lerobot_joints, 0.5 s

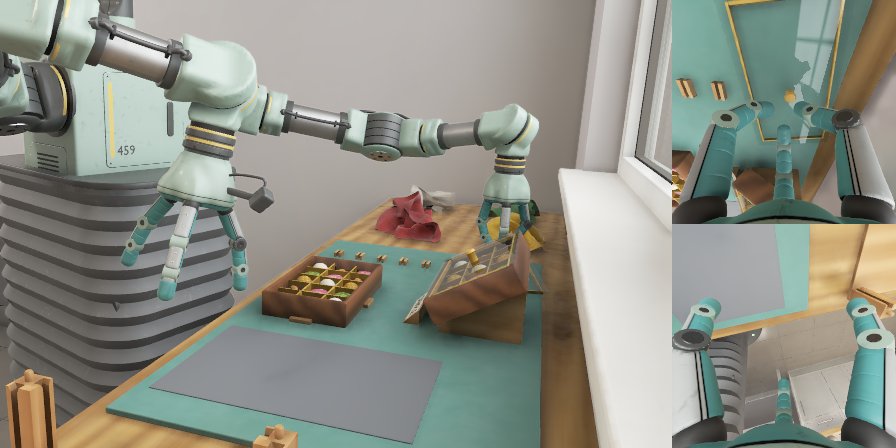R joints 112 34 -114 107 -111 107 -37, 459 -214 151, -8 -23 -97, -32 -92 24, 142, tips 0 -82 147, 71 41 147, -71 41 147. L joints 71 46 -50 50 108 -125 -86, 579 508 76, 0 -1 -100, 59 80 -1, 27, tips 0 21 146, 18 -11 146, -18 -11 147. Torso joints 320. Base. Camera 1036 -675 384, -58 78 -22, 80 60 4
{"right_j1.pos": 111.8, "right_j2.pos": 34.0, "right_j3.pos": -114.2, "right_j4.pos": 106.9, "right_j5.pos": -110.7, "right_j6.pos": 106.7, "right_j7.pos": -37.3, "right_grip.pos": 100, "right_thumb_x.pos": 0.0, "right_thumb_y.pos": -81.9, "right_thumb_z.pos": 146.5, "right_index_x.pos": 70.8, "right_index_y.pos": 40.7, "right_index_z.pos": 146.8, "right_middle_x.pos": -71.2, "right_middle_y.pos": 40.9, "right_middle_z.pos": 146.8, "left_j1.pos": 71.3, "left_j2.pos": 46.5, "left_j3.pos": -50.1, "left_j4.pos": 50.0, "left_j5.pos": 107.6, "left_j6.pos": -125.5, "left_j7.pos": -85.8, "left_grip.pos": 19, "left_thumb_x.pos": 0.0, "left_thumb_y.pos": 21.5, "left_thumb_z.pos": 146.5, "left_index_x.pos": 18.2, "left_index_y.pos": -10.9, "left_index_z.pos": 146.5, "left_middle_x.pos": -18.3, "left_middle_y.pos": -10.7, "left_middle_z.pos": 146.9, "t1.pos": 320.1, "forward.pos": 0.0, "left.pos": 0.0, "turn_left.pos": 0.0}

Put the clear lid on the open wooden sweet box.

{"right_j1.pos": 111.8, "right_j2.pos": 34.0, "right_j3.pos": -114.2, "right_j4.pos": 106.9, "right_j5.pos": -110.7, "right_j6.pos": 106.7, "right_j7.pos": -37.3, "right_grip.pos": 100, "right_thumb_x.pos": 0.0, "right_thumb_y.pos": -81.7, "right_thumb_z.pos": 146.6, "right_index_x.pos": 71.2, "right_index_y.pos": 40.8, "right_index_z.pos": 146.7, "right_middle_x.pos": -71.2, "right_middle_y.pos": 40.8, "right_middle_z.pos": 146.8, "left_j1.pos": 69.7, "left_j2.pos": 44.7, "left_j3.pos": -49.2, "left_j4.pos": 44.4, "left_j5.pos": 101.5, "left_j6.pos": -119.3, "left_j7.pos": -91.7, "left_grip.pos": 19, "left_thumb_x.pos": 0.0, "left_thumb_y.pos": 20.9, "left_thumb_z.pos": 146.4, "left_index_x.pos": 18.3, "left_index_y.pos": -11.0, "left_index_z.pos": 146.4, "left_middle_x.pos": -18.3, "left_middle_y.pos": -10.6, "left_middle_z.pos": 146.9, "t1.pos": 320.1, "forward.pos": 0.0, "left.pos": -0.1, "turn_left.pos": 0.0}
